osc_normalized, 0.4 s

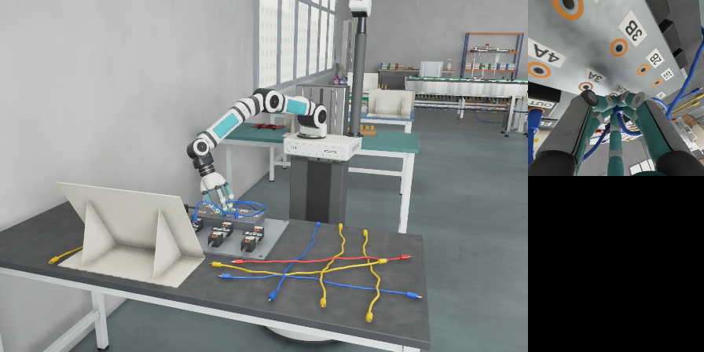R 760 -103 891, 5 45 -89, 9 88 46, 11, tips 0 -11 144, 11 -4 146, 10 11 145, -9 11 145, -11 -3 146. Base. Camera 2124 688 1499, -87 -40 -29, -42 91 1

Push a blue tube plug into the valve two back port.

[0.001, -0.001, -0.057, 0.000, 0.000, 0.000, 0.83, 0.000, 0.000, 0.000, 0.000, 0.000, 0.000, 0.000, 0.000, 0.000, 0.000, 0.000, 0.000, 0.000, 0.000, 0.000, 0.000, 0.000, 0.000]
